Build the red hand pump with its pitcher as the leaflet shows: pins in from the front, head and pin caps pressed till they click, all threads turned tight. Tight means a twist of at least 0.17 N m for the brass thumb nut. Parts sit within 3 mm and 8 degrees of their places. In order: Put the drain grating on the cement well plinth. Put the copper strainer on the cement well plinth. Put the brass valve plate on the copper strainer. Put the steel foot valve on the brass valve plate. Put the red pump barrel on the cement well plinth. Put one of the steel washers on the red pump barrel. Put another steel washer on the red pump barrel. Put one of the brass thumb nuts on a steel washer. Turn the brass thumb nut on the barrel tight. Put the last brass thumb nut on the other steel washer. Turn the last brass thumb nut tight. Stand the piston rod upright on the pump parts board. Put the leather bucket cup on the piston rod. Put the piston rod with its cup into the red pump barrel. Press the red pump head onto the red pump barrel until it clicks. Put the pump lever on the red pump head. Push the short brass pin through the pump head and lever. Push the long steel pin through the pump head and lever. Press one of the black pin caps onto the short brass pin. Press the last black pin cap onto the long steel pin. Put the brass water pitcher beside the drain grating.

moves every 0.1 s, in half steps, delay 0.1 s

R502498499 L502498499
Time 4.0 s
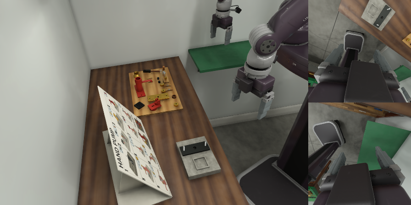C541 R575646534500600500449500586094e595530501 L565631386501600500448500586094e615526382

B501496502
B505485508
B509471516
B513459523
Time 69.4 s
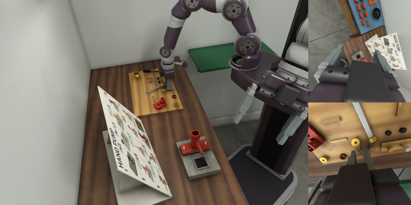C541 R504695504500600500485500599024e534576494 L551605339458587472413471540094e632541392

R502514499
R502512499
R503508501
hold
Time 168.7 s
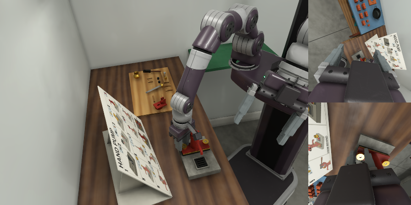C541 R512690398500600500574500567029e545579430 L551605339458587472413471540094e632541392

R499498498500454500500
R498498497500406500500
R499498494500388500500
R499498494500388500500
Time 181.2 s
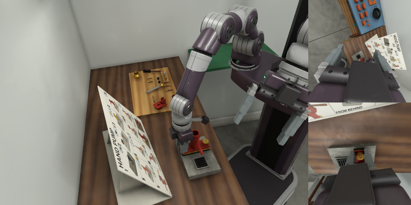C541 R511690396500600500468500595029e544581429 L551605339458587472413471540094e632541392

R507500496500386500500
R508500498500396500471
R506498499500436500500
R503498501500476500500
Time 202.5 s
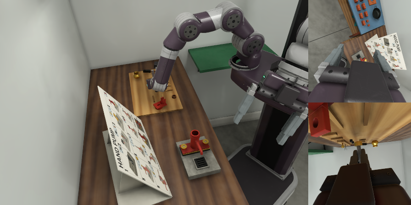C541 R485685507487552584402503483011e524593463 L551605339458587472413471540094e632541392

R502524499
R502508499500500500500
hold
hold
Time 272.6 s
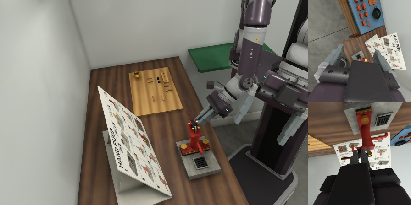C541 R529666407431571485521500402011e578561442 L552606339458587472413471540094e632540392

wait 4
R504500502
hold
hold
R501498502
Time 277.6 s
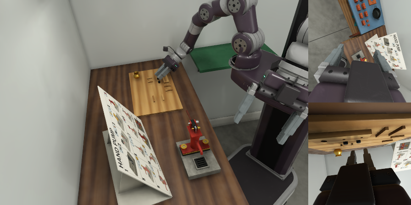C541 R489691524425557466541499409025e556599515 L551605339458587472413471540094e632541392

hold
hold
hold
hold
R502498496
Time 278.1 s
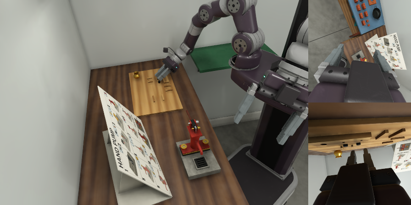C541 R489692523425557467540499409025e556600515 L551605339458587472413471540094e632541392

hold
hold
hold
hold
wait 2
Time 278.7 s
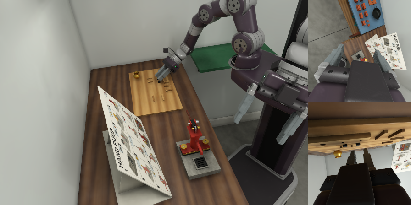C541 R489692523425558467540499409025e556600515 L551605339458587472413471540094e632541392

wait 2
R502504499
R502512499501502502500
R502522499
R502524499
R502516499
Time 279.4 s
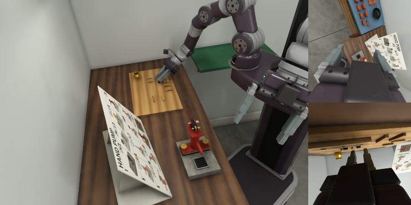C541 R489694523425557467540500408025e556602515 L551605339458587472413471540094e632541392

hold
hold
hold
hold
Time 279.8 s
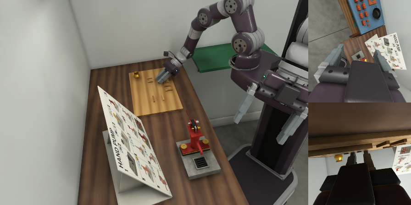C541 R489697523425557467540500408025e555604516 L551605339458587472413471540094e632541392

R501498502500500500475
hold
R502498499
hold
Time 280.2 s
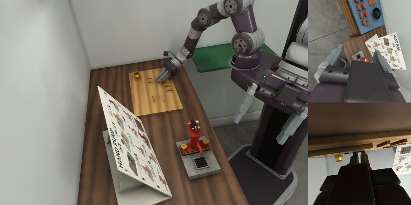C541 R489697523425557467540500408012e555604516 L551605339458587472413471540094e632541392

hold
hold
R502474499 L492524521502496511500
R501452495501498497500 L479550547502494522500
R502454464497494483500 L474568565504492530500
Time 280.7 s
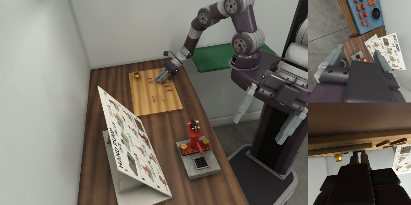C541 R489695523425557468539500408012e555603515 L550607341456585472414468539094e632541392

R501468432493490469500 L472574570506492534460
R501482420495488464500 L475566564508494533460
R504490421499488463500 L480552552508496528460
R505492422500490465500 L483542545507498524460
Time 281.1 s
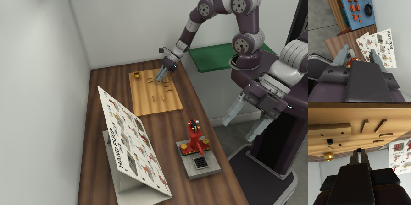C541 R489688512438569462543490411012e553590508 L545622354440575472421449533054e632541395

R508488409499490463500 L483548550508498525460
R511482386496488458500 L480558563512498532486
R513478369496486454500 L482564567515500537500
R514476364496488454500 L488564565515504537500
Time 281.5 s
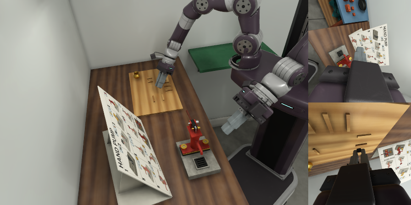C541 R490686492462583458545477414012e546581498 L540633364427563474432432527000e626544394

R518476366497490455500 L493562562517508536500
R522474366498490457500 L496560560520510537500
R525472366500490458500 L496558560523512538500
R527470370503492459500 L496558563524512539500
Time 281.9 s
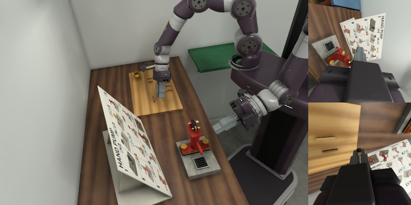C541 R493681464494589456542462417012e537574483 L538646377412544483453414520000e610555393

R531468372505492457500 L501558564522512541500
R533466373508490458500 L511556568523510542500
R536464373508490458500 L518550561520510542500
R533462373506492459500 L519542551518510538500
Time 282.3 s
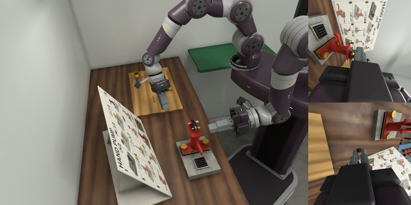C541 R499675437524589461534455418012e532573467 L537658391402520494480402508000e591578394

R533460373506494459500e483520456 L509530534512506528500e505588520
R536460373506496459500 L491514512
R543466385507494461500 L484500500500502504500
R547476404506494466500
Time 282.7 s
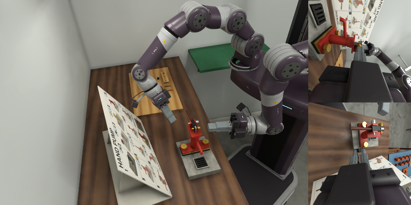C541 R505667410551580468524451416012e528580450 L537665398400500499500400500000e588597398

R547492435503496477500
R543508467501500490500
R532512490
hold
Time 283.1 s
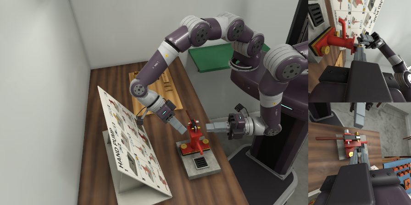C541 R514665396564572473518451415012e528586441 L536665397400500500500400500000e588597397

R504500500
hold
hold
hold
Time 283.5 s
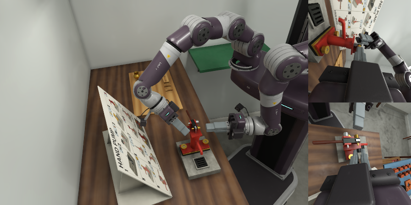C541 R516666396564571472518451415012e528586440 L536665397400500500500400500000e588597397

hold
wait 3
R505498501 L487498505
R508498502 L472498512500498500500
R509498504 L475498508
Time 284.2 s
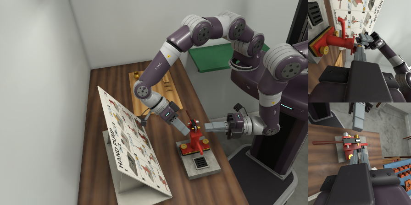C541 R516666396564572472518451415012e529586440 L534665398400500500500400500000e588596398

R509498504 L488498503
R511498503 L497498499
R513498502
R513498502
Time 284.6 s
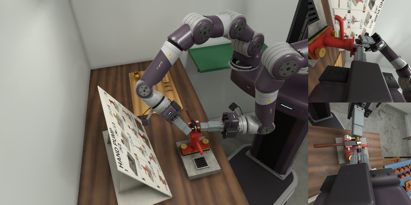C541 R518666396564572472518451415012e529585441 L530665399400500499500400500000e587596400

R511498503
hold
L502498499
hold
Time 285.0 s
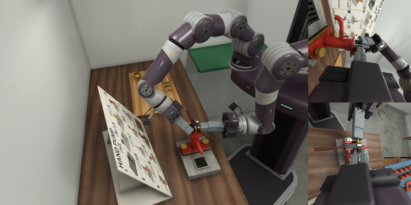C541 R520666397564572472518451415012e530583441 L530665399400500499500400500000e587596400

hold
hold
hold
R504498500
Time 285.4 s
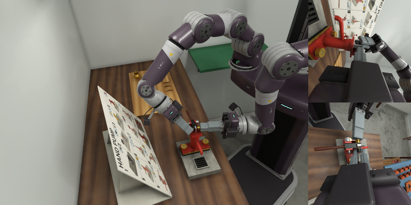C541 R520666397564572472518451415012e530584441 L530665399400500499500400500000e587596399

hold
R503496501
hold
R503498501
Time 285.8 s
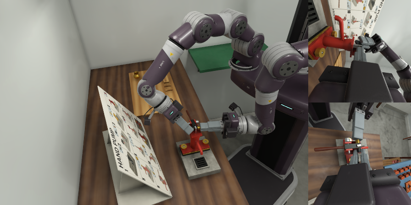C541 R520666397564572472518451415012e530583441 L530665399400500499500400500000e587596399

hold
R504498500 L500498500
R507498500 L498498501
R510500501 L496498500
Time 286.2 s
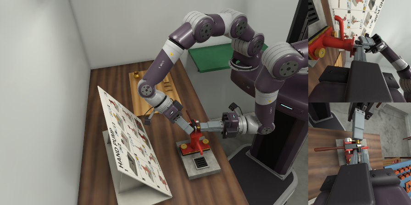C541 R520666397564572472518451415012e530583441 L530665399400500499500400500000e587596399

R513500502 L493498500
hold
L493496500
hold
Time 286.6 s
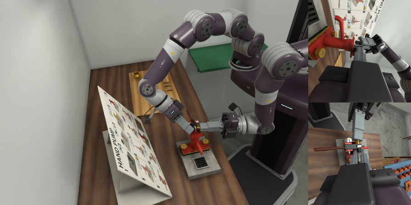C541 R520666397563572472518451415012e531582441 L530665399400500499500400500000e587596399

hold
R507500500 L500496500
R504498500 L505496501
R500498500 L514498503
L519498508
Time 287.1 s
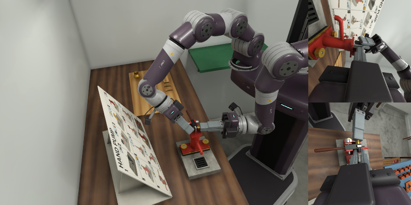C541 R520666397564572472518451415012e531583441 L530664399400500499500400500000e587596400

R497498499 L517498520
L513500530
L506500522
L502498508
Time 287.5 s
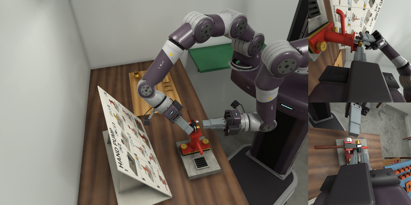C541 R520666397564571473518451415012e530584441 L533665402400500499500400500000e587596403

hold
hold
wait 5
R502498499
R504498500
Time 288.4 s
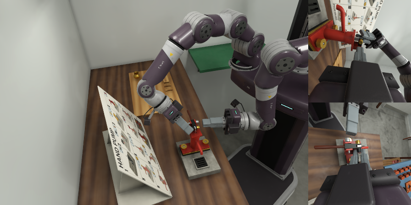C541 R520666397564571472518451415012e530584441 L533665403400500499500400500000e587596404

hold
hold
hold
R503498501500500500510
R503498501500500500509
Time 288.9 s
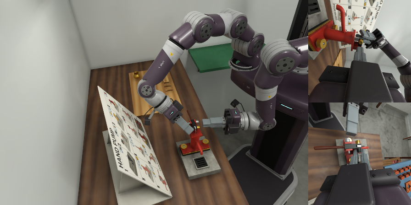C541 R520666397564572472518451415012e530583441 L533665403400500499500400500000e587596404

hold
hold
R500496500
R487482505
R472468515500502500500
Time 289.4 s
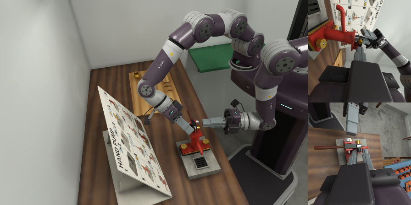C541 R519666397564571472518451415021e530583441 L533665403400500499500400500000e587596404

R467472534501516495500
R469486553500532488500
R475500571499546482500
R478510581499554479500
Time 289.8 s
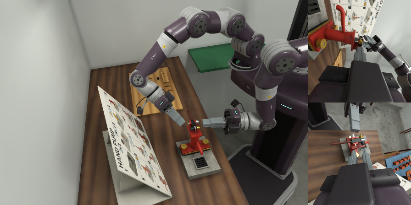C541 R512661406563568462501450413021e528582447 L533665403400500499500400500000e587596404

R480514587500558481500
R481516588500560481504
R481518593500560481500
R479518597503558482500
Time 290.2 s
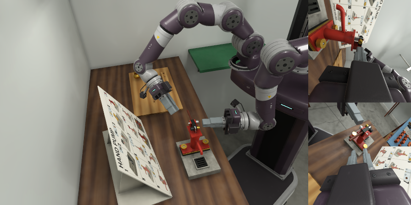C541 R507665424550559436457453423025e525580465 L533665403400500499500400500000e587596404

R476518600502558485500
R474518601502560485500
R474516601502560485500
R475516599502560485500
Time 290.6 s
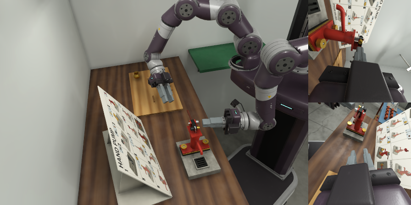C541 R501669446524554420422461451025e526580484 L533665403400500499500400500000e587596404

R477516598502560485500
R480518598501560483500
R483518601501560483500
R484518603501560483500
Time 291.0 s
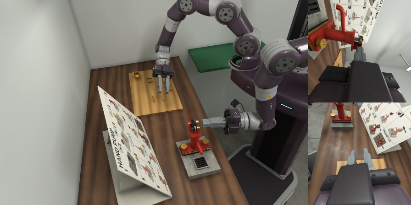C541 R497672465497554416405471485025e530581501 L533665403400500499500400500000e587596404

R484518605501560486500
R484520610501560486500
R483520612502560485500
R482518611502562485500
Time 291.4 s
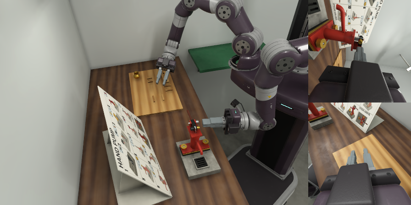C541 R493677488467555424406483529025e537582514 L533664403400500499500400500000e587596404

R481518609501562483500
R482516606503560482500
R484516605503560482500
R488516600502560485500
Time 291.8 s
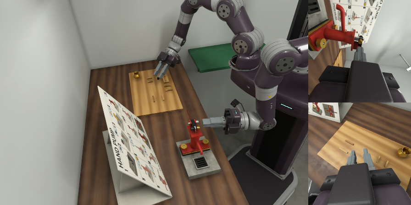C541 R489682514442563448430495571025e543583522 L533664404400500499500400500000e587596404

R492522588501554486500
R495528570500542488500
R498536539503524493500
R498538513
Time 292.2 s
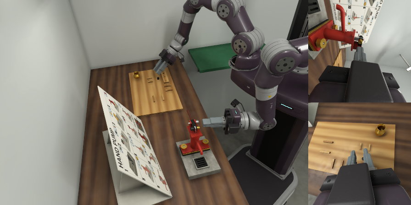C541 R488687531434569469458501591025e546585526 L533664404400500499500400500000e587596404

R499524498502502499500
R499506498
hold
R502498499
hold
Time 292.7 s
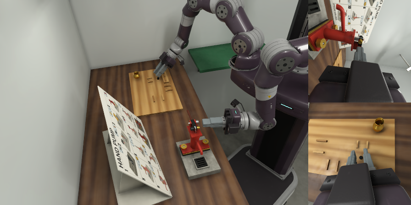C541 R487692532434570471460500592025e545588527 L533664403400500499500400500000e587596404

hold
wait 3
R502506499
R503516498
R503522498
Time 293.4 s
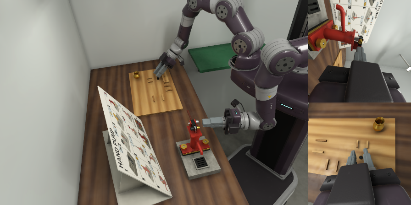C541 R487693532434570471460500592025e545589527 L533664403400500499500400500000e587596404

R503522501
R503516501500498500500
hold
hold
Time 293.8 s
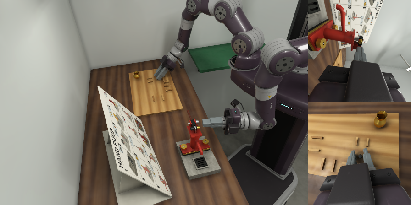C541 R488697532435570471459501591025e544593528 L533664404400500499500400500000e587596404

hold
R500498500500502500475
hold
hold
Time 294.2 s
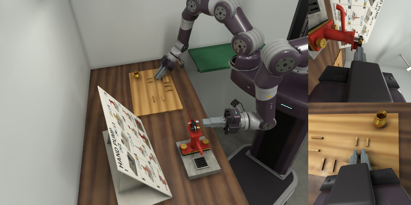C541 R487698532434570471460501592013e544593528 L533664403400500499500400500000e587596404

hold
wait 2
R502474496
R502454492499498498500
R505454462496494486500
